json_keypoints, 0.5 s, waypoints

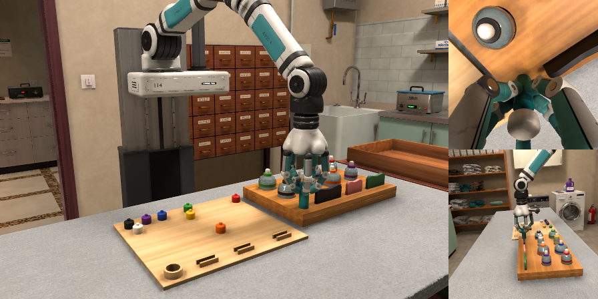R 676 163 86, 1 1 -100, 99 12 1, 19, tips 0 -16 146, 16 -5 146, 11 15 146, -11 15 146, -16 -5 146. Base. Camera 1358 -375 382, -88 42 -23, 43 90 -1
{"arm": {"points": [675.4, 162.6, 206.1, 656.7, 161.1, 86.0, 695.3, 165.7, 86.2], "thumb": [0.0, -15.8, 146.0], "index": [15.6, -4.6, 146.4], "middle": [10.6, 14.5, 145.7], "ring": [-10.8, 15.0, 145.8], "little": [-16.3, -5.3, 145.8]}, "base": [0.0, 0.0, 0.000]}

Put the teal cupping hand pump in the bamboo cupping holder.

{"arm": {"points": [675.1, 162.3, 205.6, 648.7, 159.9, 85.4, 702.5, 166.2, 85.7], "thumb": [0.0, -26.0, 146.1], "index": [25.2, -8.2, 146.3], "middle": [16.4, 22.4, 146.2], "ring": [-16.5, 22.9, 146.1], "little": [-25.4, -8.3, 146.2]}, "base": [-0.1, 0.0, 0.000]}
